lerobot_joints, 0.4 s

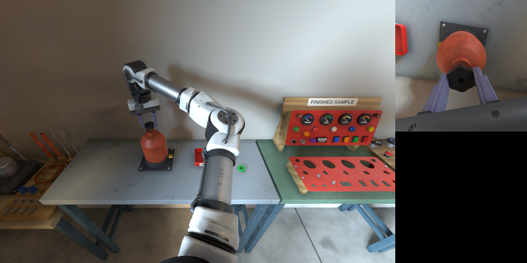R joints 31 100 -81 76 -82 102 -143, 827 81 1076, 0 -1 -100, -18 98 -1, 38. Torso joints 671. Base. Camera 254 -17 1474, 76 -15 -63, -20 -98 0
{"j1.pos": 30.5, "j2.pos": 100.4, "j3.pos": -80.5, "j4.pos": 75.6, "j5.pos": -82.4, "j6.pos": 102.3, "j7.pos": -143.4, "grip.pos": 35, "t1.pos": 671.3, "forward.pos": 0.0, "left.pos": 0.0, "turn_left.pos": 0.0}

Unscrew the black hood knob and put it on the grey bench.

{"j1.pos": 27.6, "j2.pos": 104.3, "j3.pos": -82.2, "j4.pos": 74.4, "j5.pos": -78.3, "j6.pos": 101.8, "j7.pos": -134.1, "grip.pos": 25, "t1.pos": 673.1, "forward.pos": 0.1, "left.pos": 0.2, "turn_left.pos": 0.0}
